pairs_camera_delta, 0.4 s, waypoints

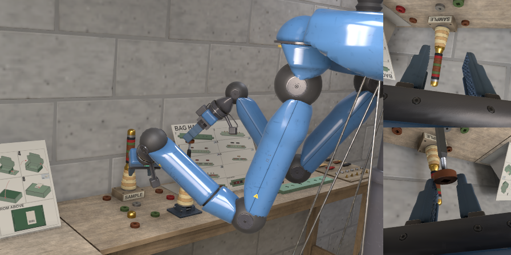R -8 31 1580, -70 65 29, -23 18 -96, 30. L -161 135 1443, -26 44 86, -96 -2 -28, 49. Base. Camera 622, 8 -98 -20

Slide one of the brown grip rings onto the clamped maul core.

R: position x=-4 y=+40 z=+7 rotation rx=+0.0 ry=+0.0 rz=+0.1 grip=-5 | L: position x=+0 y=+0 z=+0 rotation rx=+0.0 ry=-0.1 rz=+0.0 | base forward=+0 left=+0 turn_left=+0.0
